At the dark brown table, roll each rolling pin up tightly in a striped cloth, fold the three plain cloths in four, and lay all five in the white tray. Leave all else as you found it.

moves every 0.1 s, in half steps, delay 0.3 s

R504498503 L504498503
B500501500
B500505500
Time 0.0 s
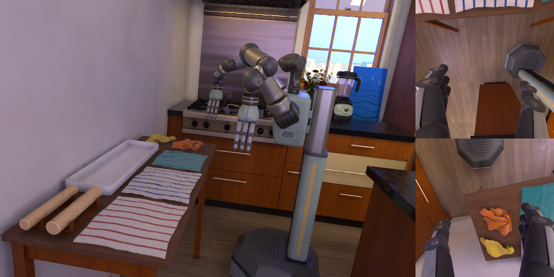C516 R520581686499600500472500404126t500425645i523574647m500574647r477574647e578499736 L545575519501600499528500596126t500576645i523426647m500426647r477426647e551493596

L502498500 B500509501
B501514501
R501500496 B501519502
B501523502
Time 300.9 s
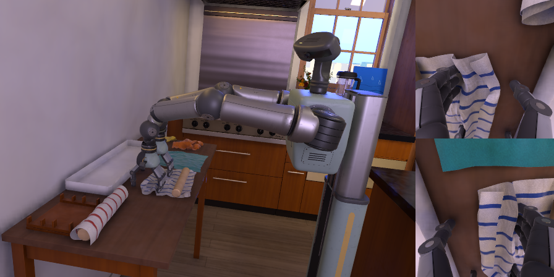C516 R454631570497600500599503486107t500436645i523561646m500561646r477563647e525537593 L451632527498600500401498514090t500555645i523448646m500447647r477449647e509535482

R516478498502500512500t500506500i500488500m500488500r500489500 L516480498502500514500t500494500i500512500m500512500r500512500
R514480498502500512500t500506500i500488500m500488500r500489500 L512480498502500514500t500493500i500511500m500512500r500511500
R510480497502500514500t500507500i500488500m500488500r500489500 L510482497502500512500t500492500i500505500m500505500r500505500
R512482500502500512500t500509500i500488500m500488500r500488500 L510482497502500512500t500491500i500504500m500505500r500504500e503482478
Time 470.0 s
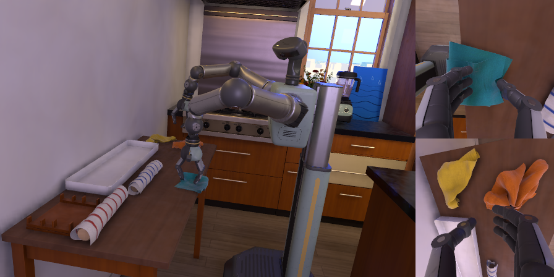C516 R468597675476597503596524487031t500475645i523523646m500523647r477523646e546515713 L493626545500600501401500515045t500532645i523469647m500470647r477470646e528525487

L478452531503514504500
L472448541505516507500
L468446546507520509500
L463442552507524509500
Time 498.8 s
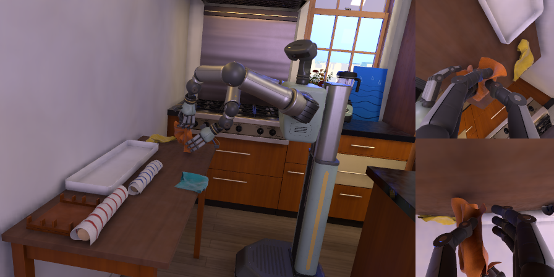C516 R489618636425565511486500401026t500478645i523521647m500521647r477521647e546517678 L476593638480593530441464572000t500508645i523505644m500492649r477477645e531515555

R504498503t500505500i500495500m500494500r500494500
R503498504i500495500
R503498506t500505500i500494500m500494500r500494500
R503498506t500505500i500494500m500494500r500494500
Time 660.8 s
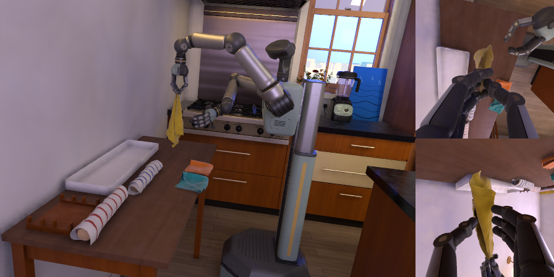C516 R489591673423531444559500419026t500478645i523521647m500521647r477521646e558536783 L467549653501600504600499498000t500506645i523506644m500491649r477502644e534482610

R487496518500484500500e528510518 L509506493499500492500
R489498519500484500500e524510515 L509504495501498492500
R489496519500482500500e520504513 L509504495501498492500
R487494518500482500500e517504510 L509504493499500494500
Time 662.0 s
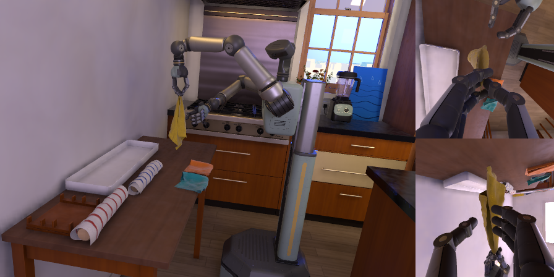C516 R483590682441531425579500438026t500478645i523521647m500521647r477521646e570539791 L470551652512599503599488499000t500505644i523506644m500491650r477502644e534485617

R502498498
hold
hold
hold
hold
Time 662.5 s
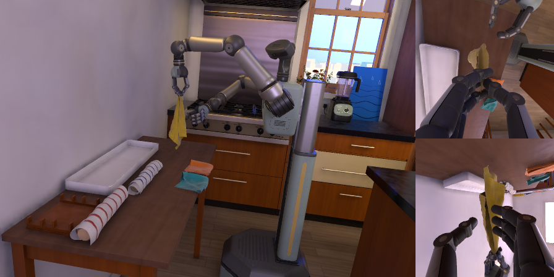C516 R484590682441531425579500438026t500478645i523521647m500521647r477521646e571539791 L469551652512599503599488499000t500505644i523506644m500491650r477502644e534485617

hold
hold
hold
hold
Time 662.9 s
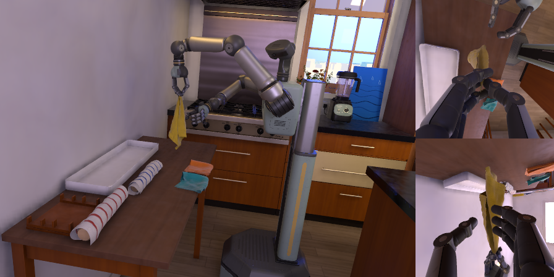C516 R484590682441531425579500438026t500478645i523521647m500521647r477521646e571539791 L470551652512599503599488499000t500505644i523506644m500491650r477502644e534485617

hold
R489496494500496502500
R477492493497490504500
R473492490496488503500 L503500496
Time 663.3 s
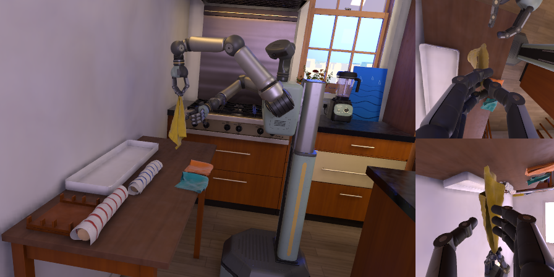C516 R484590682441531425579500438026t500478645i523521647m500521647r477521646e571539791 L470551652512599503599488499000t500505644i523506644m500491650r477502644e534485617

R475494491494488503500
R477494489494488503500
R479492489496488503500
R482494487496488503500
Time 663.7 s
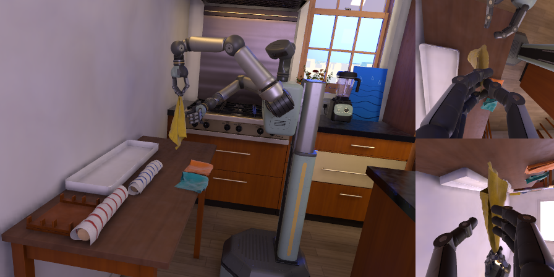C516 R479589681446528420583500444026t500478645i523521647m500521647r477521646e566539788 L469551652512599503599488499000t500505644i523506644m500491650r477502644e534485617

R482496487496488503500
R483496488496488503500
R483496488494488503500
R488498486494488503500
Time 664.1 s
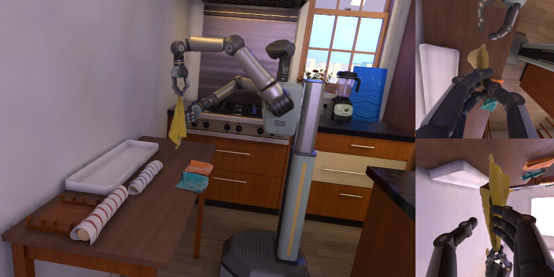C516 R474588678453523415588500452026t500478645i523521647m500521647r477521646e561541785 L470551652512599503599488499000t500505644i523506644m500491650r477502644e534485617

R490498485496488503500
R492498483
R492498483
R494498481
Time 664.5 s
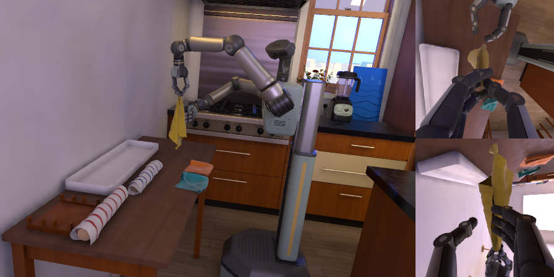C516 R470588676461518410592500461026t500478645i523521647m500521647r477521646e556543782 L469551652512599503599488499000t500505644i523506644m500491650r477502644e534485617

R496498481
R496498481
R496498483e484498486
R498500486e485498488
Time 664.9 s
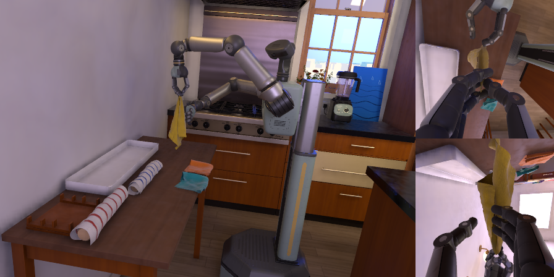C516 R468587672463517409593500462026t500478645i523521647m500521647r477521646e553544780 L470551652512599503599488499000t500505644i523506644m500491650r477502644e534485617

R498498486e487498488
R500498484e485500488
R500498484e491504491
R500498486
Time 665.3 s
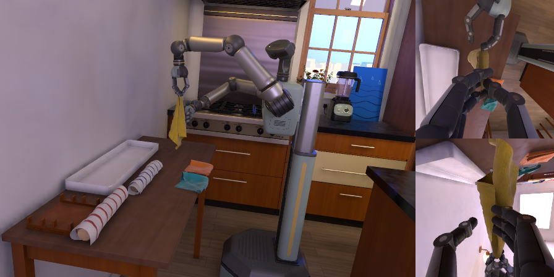C516 R467587669463517409593500462026t500478645i523521647m500521647r477521646e551543778 L469551652512599503599488499000t500505644i523506644m500491650r477502644e534485617

R500498488
R500498488
R497500490
R493500491
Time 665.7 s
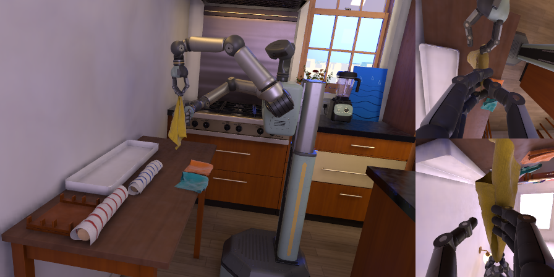C516 R467587667463517409593500462026t500478645i523521647m500521647r477521646e549543776 L470551652512599503599488499000t500505644i523506644m500491650r477502644e534485617

R491500491
R489500492
R491500493
R495498493
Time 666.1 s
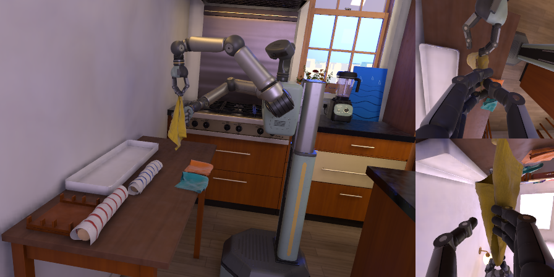C516 R465588665463517409593500462026t500478645i523521647m500521647r477521646e548544775 L470551652512599503599488499000t500505644i523506644m500491650r477502644e534485617

hold
hold
hold
hold
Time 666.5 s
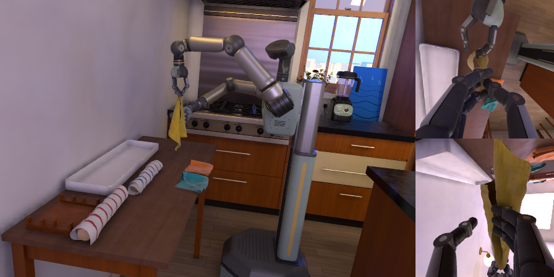C516 R463588664463517409593500462026t500478645i523521647m500521647r477521646e547544774 L469551652512599503599488499000t500505644i523506644m500491650r477502644e534485617

hold
hold
hold
hold
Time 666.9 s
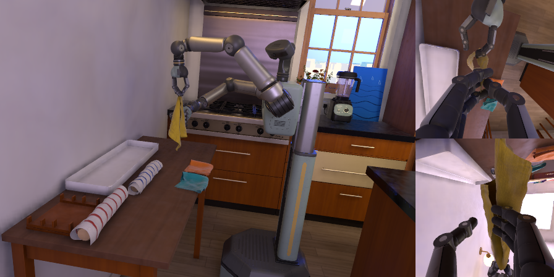C516 R463588664463517409593500462026t500478645i523521647m500521647r477521646e547544774 L470551652512599503599488499000t500505644i523506644m500491650r477502644e534485617

R509500495
R513502490
R514504488
R512502485
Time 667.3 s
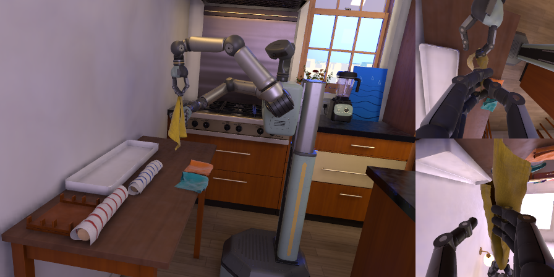C516 R463588664463517409593500462026t500478645i523521647m500521647r477521646e547544774 L470551652512599503599488499000t500505644i523506644m500491650r477502644e534485617

R508502487
R506504487
R504504486
R504502486
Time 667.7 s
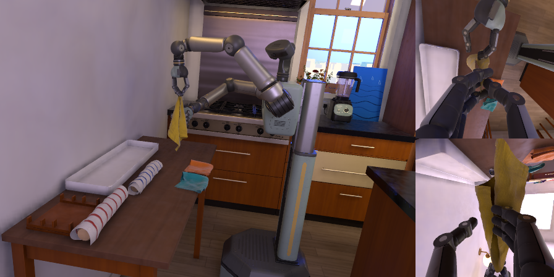C516 R466589661463517409593500462026t500478645i523521647m500521647r477521646e546545773 L470551652512599503599488499000t500505644i523506644m500491650r477502644e534485617

R502502486
R502502486
R501502492
hold
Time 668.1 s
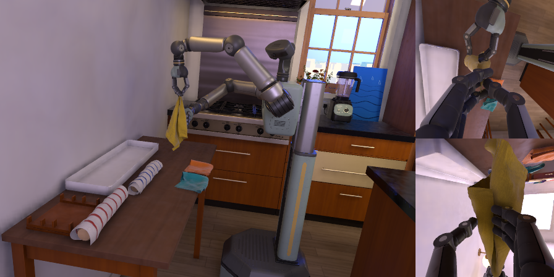C516 R466590659463517409593500462026t500478645i523521647m500521647r477521646e545546772 L469551652512599503599488499000t500505644i523506644m500491650r477502644e534485617

R502498498
hold
hold
hold
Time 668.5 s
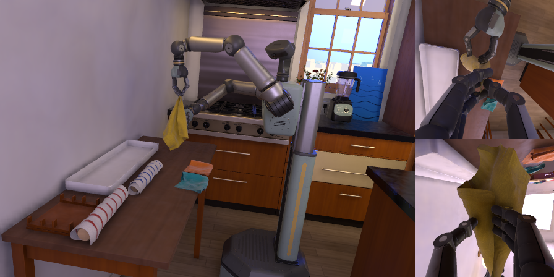C516 R466590658463517409593500462026t500478645i523521647m500521647r477521646e545546772 L469551652512599503599488499000t500505644i523506644m500491650r477502644e534485617

hold
hold
hold
hold
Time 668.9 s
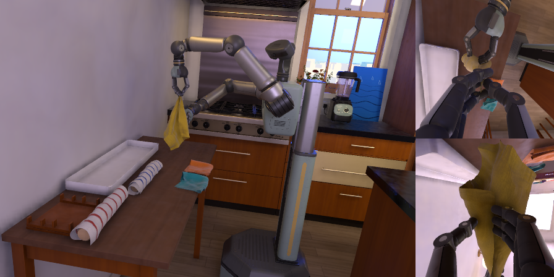C516 R466590657463517409593500462026t500478645i523521647m500521647r477521646e545546772 L470551652512599503599488499000t500505644i523506644m500491650r477502644e534485617

hold
hold
hold
hold
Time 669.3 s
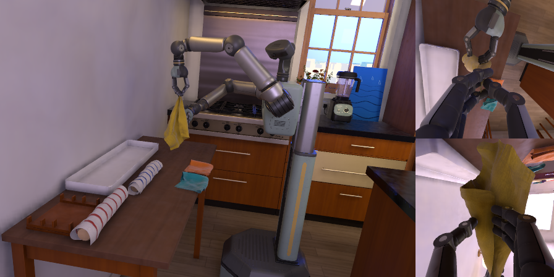C516 R466590658463517409593500462026t500478645i523521647m500521647r477521646e545546772 L470551652512599503599488499000t500505644i523506644m500491650r477502644e534485617

hold
hold
hold
hold
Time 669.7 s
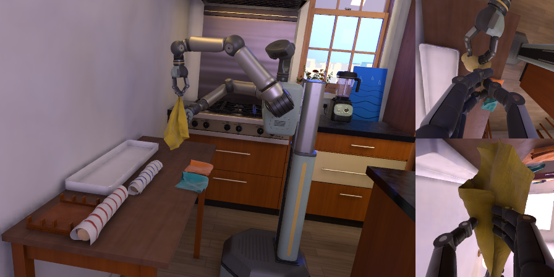C516 R466590658463517409593500462026t500478645i523521647m500521647r477521646e545546772 L470551652512599503599488499000t500505644i523506644m500491650r477502644e534485617

hold
hold
R500500512t500498500i500503500m500502500r500502501
R500500528t500494500i500506500m500506500r500505501
R499500534t500493500i500507500m500507500r500506500e511494510
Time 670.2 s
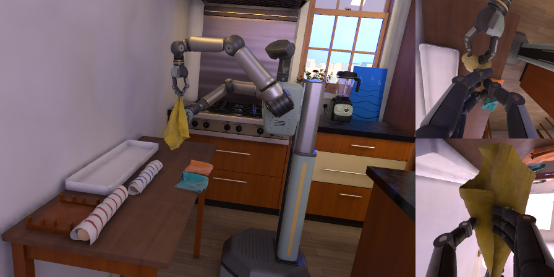C516 R466590658463517409593500462026t500478645i523521647m500521647r477521646e545546772 L470551652512599503599488499000t500505644i523506644m500491650r477502644e534485617

R500502530
R502504531
R504506531
R502504529r500501500
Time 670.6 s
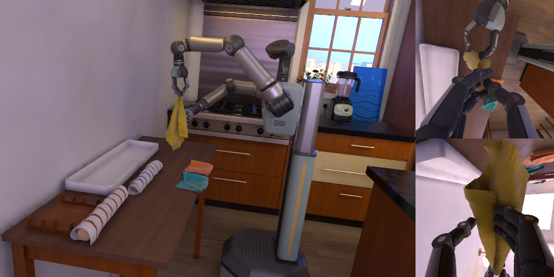C516 R465591664462517409592500462036t500473645i523526647m500526647r477526647e547545774 L470551652512599503599488499000t500505644i523506644m500491650r477502644e534485617

R504508529
R504512529
R504514529
R504518529
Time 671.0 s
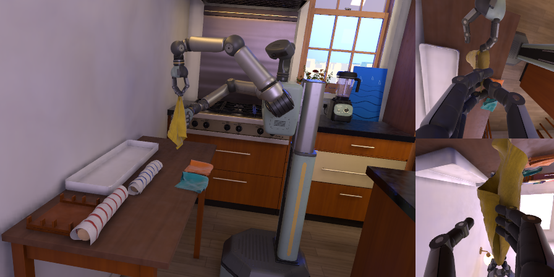C516 R466592671463517409592500462040t500471645i523528647m500528647r477528647e551546778 L470551652512599503599488499000t500505644i523506644m500491650r477502644e534485617

R504522529
R504524529
R507524525
R504514515
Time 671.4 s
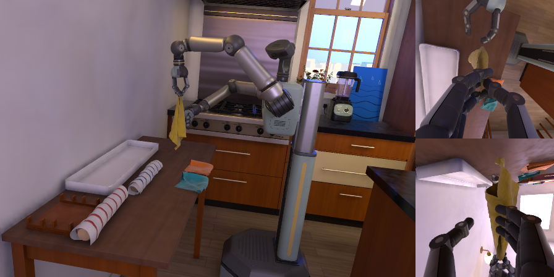C516 R466596677463517409592500462040t500471645i523528647m500528647r477528647e553548780 L470551652512599503599488499000t500505644i523506644m500491650r477502644e534485617

hold
R502498498
hold
hold
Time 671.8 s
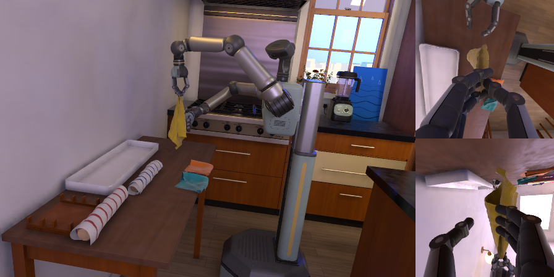C516 R467600682463517409593500462040t500471645i523528647m500528647r477528647e555550781 L470551652512599503599488499000t500505644i523506644m500491650r477502644e534485617

hold
hold
hold
hold
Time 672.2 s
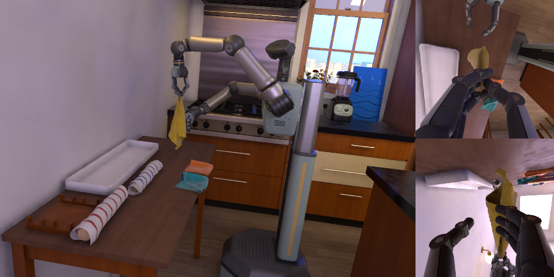C516 R467600682463517409593500462040t500471645i523528647m500528647r477528647e555550781 L470551652512599503599488499000t500505644i523506644m500491650r477502644e534485617

hold
hold
hold
hold
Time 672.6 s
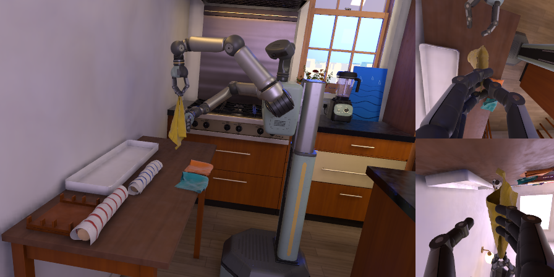C516 R467600682463517409593500462040t500471645i523528647m500528647r477528647e555550781 L470551652512599503599488499000t500505644i523506644m500491650r477502644e534485617

hold
hold
hold
hold
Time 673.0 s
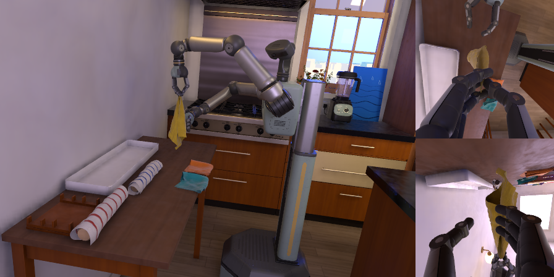C516 R467600682463517409593500462040t500471645i523528647m500528647r477528647e555550781 L470551652512599503599488499000t500505644i523506644m500491650r477502644e534485617

hold
hold
R511490495500510500500
R519484494500520498500e518486515
R523482493502524498500
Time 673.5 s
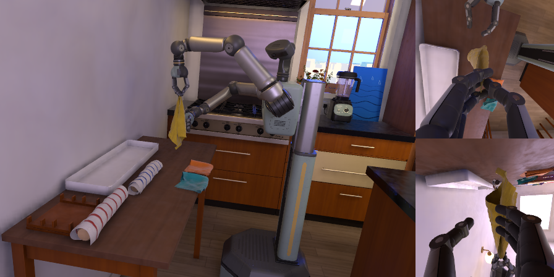C516 R467600682463517409593500462040t500471645i523528647m500528647r477528647e555550781 L470551652512599503599488499000t500505644i523506644m500491650r477502644e534485617

R521482493502524500500
R519486490502522500500
R517486492502524498500
R515486492502524498500
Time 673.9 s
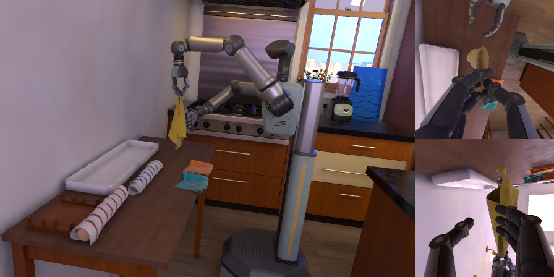C516 R470598682450518415586500449040t500471645i523528647m500528647r477528647e560547785 L470551652512599503599488499000t500505644i523506644m500491650r477502644e534485617

R515488490502524500500
R513490490500524500500
R510492489500522500500
R508494489502522500500
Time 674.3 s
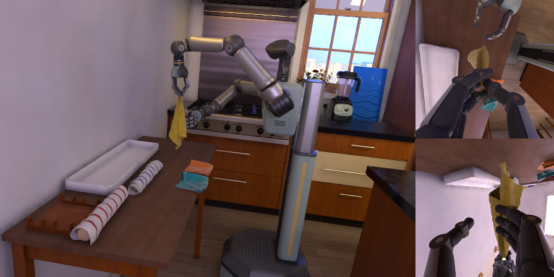C516 R473595681436520426576500435040t500471645i523528647m500528647r477528647e563547787 L469551652512599503599488499000t500505644i523506644m500491650r477502644e534485617

R506496487502522498500e482502487
R504496486500514498500e482500487
R502498486e483502490
R502500482
